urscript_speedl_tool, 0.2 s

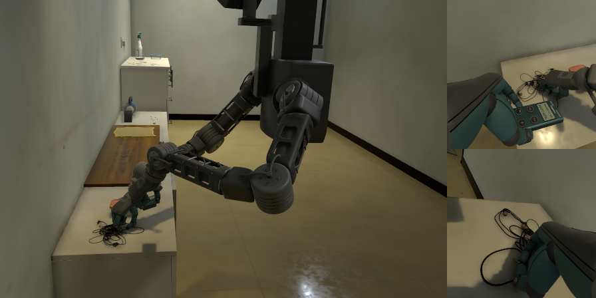R -329 718 1364, 1 100 -1, -71 0 -71, 0, tips 18 36 107, 19 56 108, 6 44 74, -10 40 67. L -221 550 1237, 21 84 50, 93 -33 16, 25, tips 14 -20 124, 14 -74 125, 6 -45 62, -10 -43 56. Base. Camera 715, 1 28 96, 100 -4 0

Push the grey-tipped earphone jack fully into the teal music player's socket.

speedl(in_tool([0.000, 0.000, 0.000, 0.00, 0.00, 0.00]), a=5) # right
rq_move(255) # right
set_thumb([0.002, 0.014, -0.009]) # right
set_index([0.002, -0.011, -0.004]) # right
set_middle([0.000, 0.000, -0.016]) # right
set_ring([0.000, 0.000, -0.008]) # right
speedl(in_tool([0.000, 0.000, 0.000, 0.00, 0.00, 0.00]), a=5) # left
rq_move(228) # left
set_thumb([0.000, 0.000, 0.000]) # left
set_index([0.000, 0.000, 0.000]) # left
set_middle([0.000, 0.000, 0.000]) # left
set_ring([0.000, 0.000, 0.000]) # left
set_base([0.000, 0.000, 0.00])
